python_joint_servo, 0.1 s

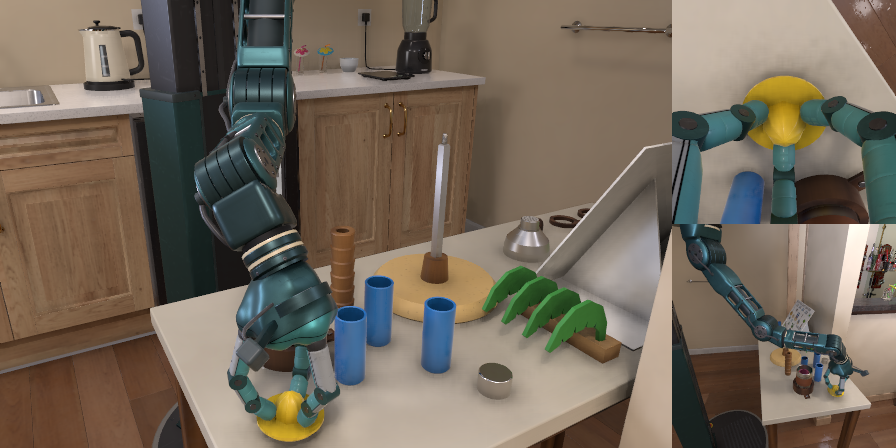R joints 50 35 56 30 -63 128, 462 -381 813, 0 0 -100, -100 9 0, 29, tips 0 -22 152, 20 12 152, -19 11 152. Torso joints 701. Base. Camera 795 -721 1202, -58 73 -37, 78 63 0
arm.servo_j([0.877, 0.611, 0.971, 0.532, -1.108, 2.230])
arm.gripper.move(0.029)
arm.move_thumb(0.000, -0.022, 0.152)
arm.move_index(0.020, 0.012, 0.152)
arm.move_middle(-0.019, 0.011, 0.152)
torso.move(0.701)
base.move(0.000, 0.000, 0.000)

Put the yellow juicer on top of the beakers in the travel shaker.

arm.servo_j([0.877, 0.572, 1.167, 0.498, -1.242, 2.319])
arm.gripper.move(0.014)
arm.move_thumb(0.000, -0.012, 0.148)
arm.move_index(0.007, 0.004, 0.146)
arm.move_middle(-0.006, 0.004, 0.146)
base.move(0.000, 0.000, -0.001)
